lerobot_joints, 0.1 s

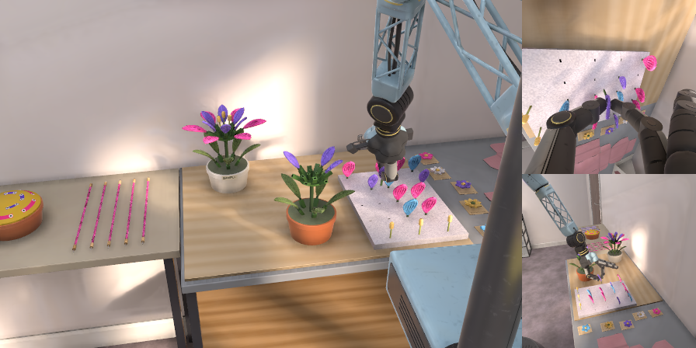R joints -25 44 -20 115 -35 1 45, 754 52 144, 41 -15 -90, 91 8 40, 3, tips 0 -15 176, 30 117 164, 0 11 178, -30 122 160. Torso joints 596. Camera -433 467 864, 86 -6 -51, -9 -100 -3
{"j1.pos": -25.0, "j2.pos": 43.8, "j3.pos": -19.5, "j4.pos": 114.9, "j5.pos": -34.6, "j6.pos": 1.1, "j7.pos": 45.3, "grip.pos": 2, "thumb_x.pos": 0.0, "thumb_y.pos": -15.3, "thumb_z.pos": 175.8, "index_x.pos": 30.3, "index_y.pos": 116.6, "index_z.pos": 163.9, "middle_x.pos": 0.0, "middle_y.pos": 11.0, "middle_z.pos": 178.1, "ring_x.pos": -30.3, "ring_y.pos": 122.0, "ring_z.pos": 159.5, "t1.pos": 596.5}

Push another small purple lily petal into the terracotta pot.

{"j1.pos": -25.1, "j2.pos": 43.3, "j3.pos": -19.9, "j4.pos": 115.6, "j5.pos": -34.6, "j6.pos": -0.3, "j7.pos": 45.3, "grip.pos": 0, "thumb_x.pos": 0.0, "thumb_y.pos": -14.6, "thumb_z.pos": 175.2, "index_x.pos": 30.3, "index_y.pos": 121.8, "index_z.pos": 158.7, "middle_x.pos": 0.0, "middle_y.pos": 8.6, "middle_z.pos": 177.2, "ring_x.pos": -30.3, "ring_y.pos": 122.1, "ring_z.pos": 159.5, "t1.pos": 596.7}
